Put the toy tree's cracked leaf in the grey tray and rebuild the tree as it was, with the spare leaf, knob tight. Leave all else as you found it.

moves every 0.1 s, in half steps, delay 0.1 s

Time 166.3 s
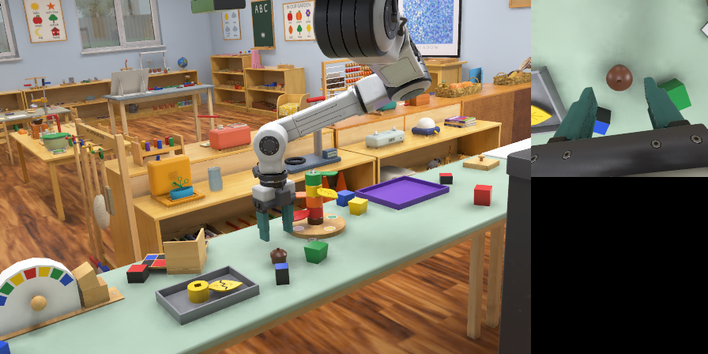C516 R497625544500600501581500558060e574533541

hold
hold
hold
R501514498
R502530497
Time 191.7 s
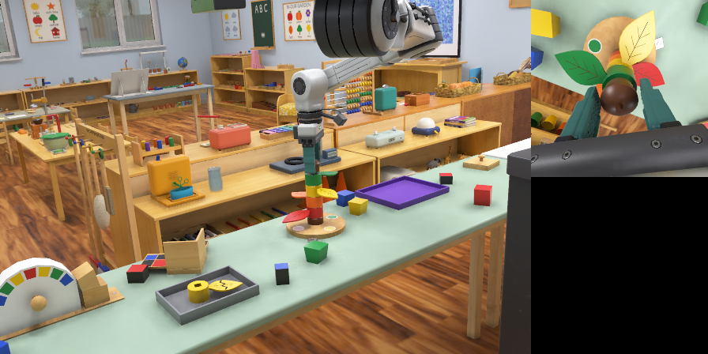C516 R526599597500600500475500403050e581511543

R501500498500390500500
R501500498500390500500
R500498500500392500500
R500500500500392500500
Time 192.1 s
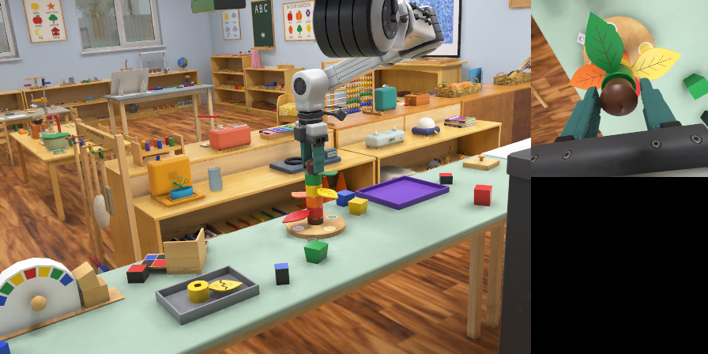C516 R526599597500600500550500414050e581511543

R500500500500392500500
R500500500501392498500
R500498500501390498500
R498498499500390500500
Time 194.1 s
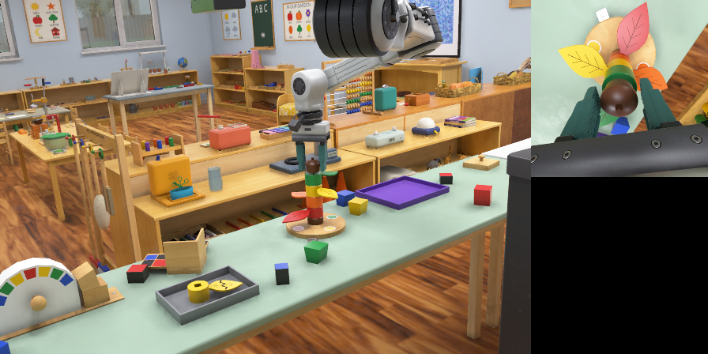C516 R526599597500600500404500529050e581511543

R500500500500390500500
R500500500500398500500
R500500500500434500500
R500498500
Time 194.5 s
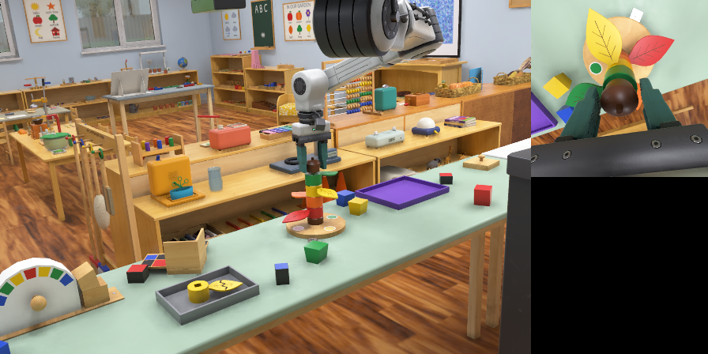C516 R526600597500600500409500458050e581511543

R500498500500496500500
R500498500500500500460
R500500500500500500460
R500500500500500500460
hold
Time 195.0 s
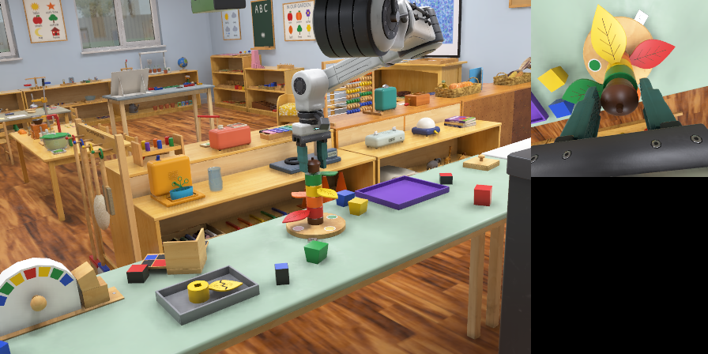C516 R526599597500600500412500453050e581511543

R500498500500500500460
R500498500500500500490
R500498500500508500490
R500500500500544500490e501506498
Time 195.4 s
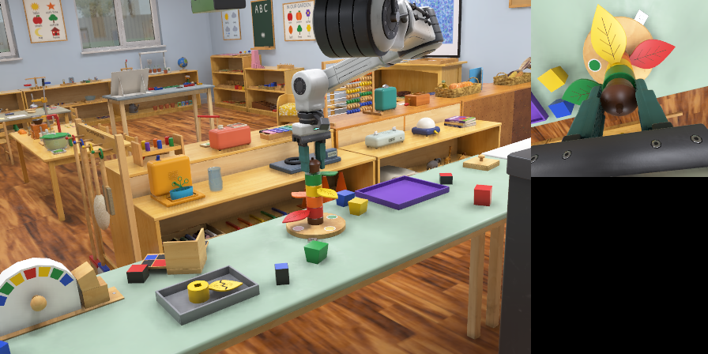C516 R526599597500600500412500453040e581511543

R500500500500582500500
R500500500500604500500
R500500500500608500500
R500500500500610500500
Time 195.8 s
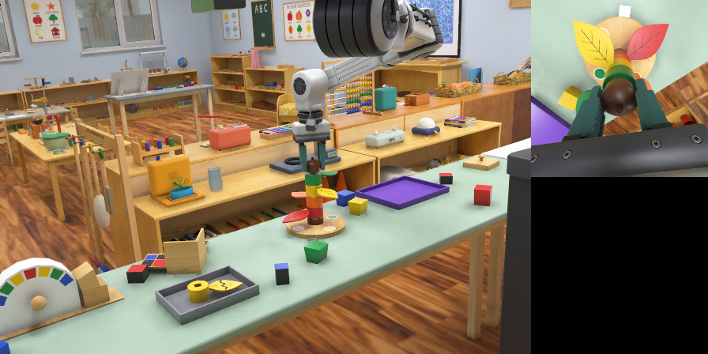C516 R526599597500600500400500500040e581512543

R500500500500610500500
R500500500500608500500
R500500500500608500500
R500500500500610500500
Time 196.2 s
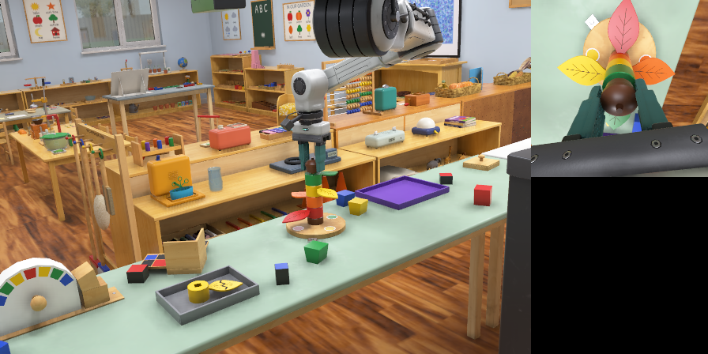C516 R526600597500600500429500570040e581511543

R501500498500610500500
R501500498500608500500e505504496
R501500498500608500500
R500500500500610500500
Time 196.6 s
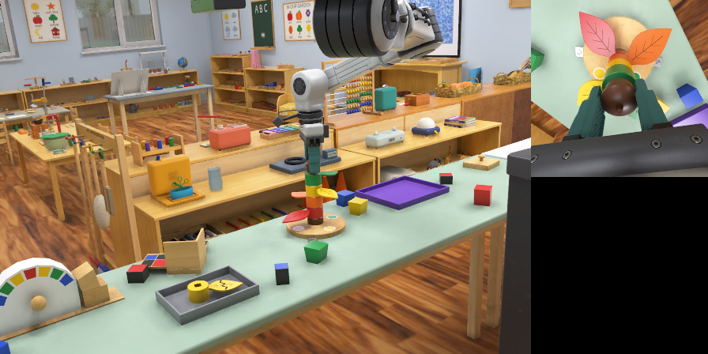C516 R526600597500600500499500600040e581511543

R500500500500610500500
R501500498500608500500
R501500498500608500500
R501500498500610500500
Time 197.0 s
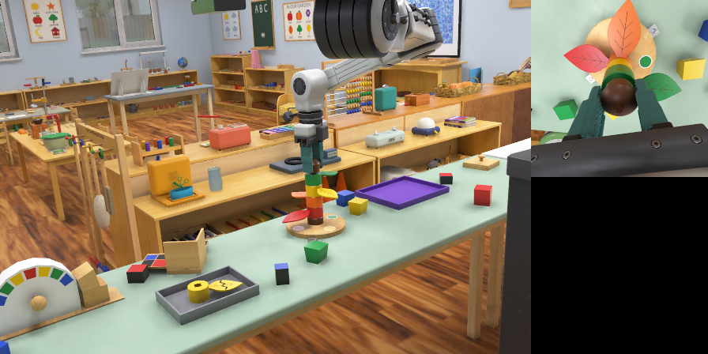C516 R526600597500600500569500572040e581511543

R501500498500610500500
R501500498500608500500
R500500497500608500500e501504498
R500500497500610500500
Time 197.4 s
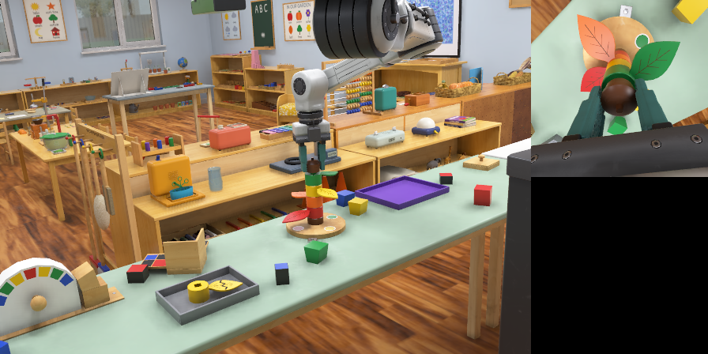C516 R526600597500600500600500503040e581511543

R500500497500610500500
R501500498500608500500
R501500498500608500500
R501500498500610500500
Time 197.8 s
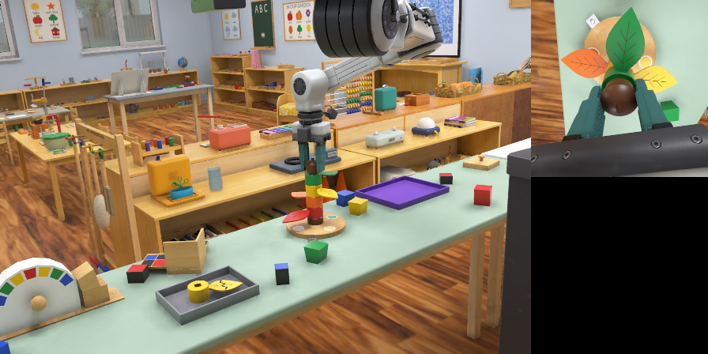C516 R526600597500600500573500432040e581511543

R500500500500610500500
R498500499500608500500
R498500499500608500500
R498500499500610500500e501506498
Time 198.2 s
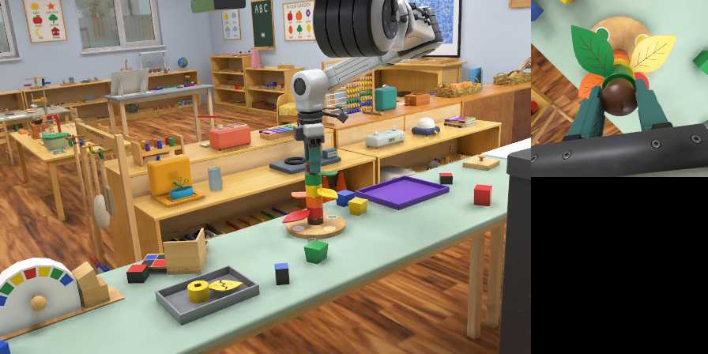C516 R526600597500600500504500400040e581511543

R500500500500602500500
R500500500500566500500
R500500500500526500510
hold
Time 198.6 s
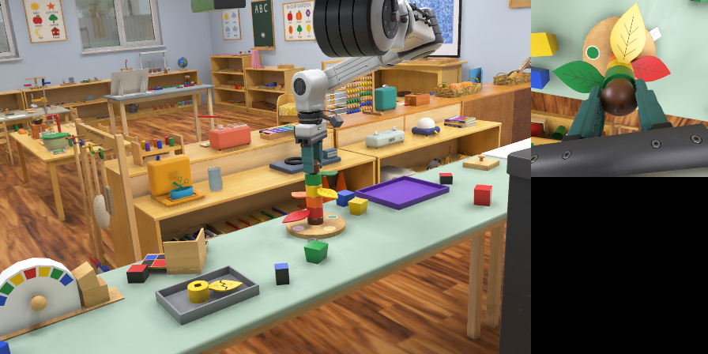C516 R526600597500600500442500419040e581512543

hold
hold
R501498498
hold
